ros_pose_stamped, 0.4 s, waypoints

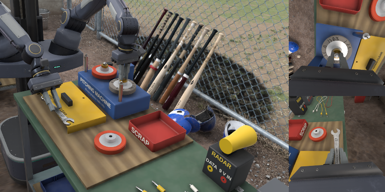R 675 -119 128, 74 11 -66, 14 -99 0, 17. L 614 203 167, 0 0 -100, 12 -99 0, 16. Base. Camera 1578 -410 736, -69 53 -50, 55 83 11
right_pose: {position: {x: 0.6748, y: -0.1194, z: 0.1278}, orientation: {x: -0.909, y: -0.066, z: -0.411, w: 0.030}}
right_gripper: {position: 0.0170}
left_pose: {position: {x: 0.6136, y: 0.2030, z: 0.1667}, orientation: {x: 0.998, y: 0.061, z: -0.002, w: 0.001}}
left_gripper: {position: 0.0161}
base: {forward: 0.0000, left: 0.0000, turn_left: 0.000}

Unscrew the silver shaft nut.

right_pose: {position: {x: 0.6748, y: -0.1192, z: 0.1282}, orientation: {x: -0.909, y: -0.066, z: -0.411, w: 0.030}}
right_gripper: {position: 0.0001}
left_pose: {position: {x: 0.6132, y: 0.2038, z: 0.1670}, orientation: {x: 0.891, y: 0.454, z: 0.000, w: 0.001}}
left_gripper: {position: 0.0000}
